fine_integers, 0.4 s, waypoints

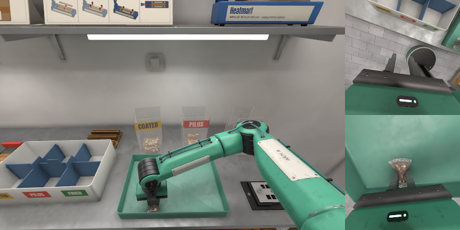R 418 23 820, 0 0 -100, -5 -100 0, 20. L 329 471 1125, 15 0 -99, 2 -100 0, 36. Base. Head -9 34. Camera 141 -11 1441, 81 -12 -57, -15 -99 0
41842,2252,82044,31388,-806,50,1950,32882,47139,112520,31308,278,2291,3560,0,0,0,-1505,6005

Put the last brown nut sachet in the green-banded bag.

41825,2248,83469,31387,-807,57,1908,32886,47132,112516,31318,280,2293,3560,8,0,-2,-1499,6005
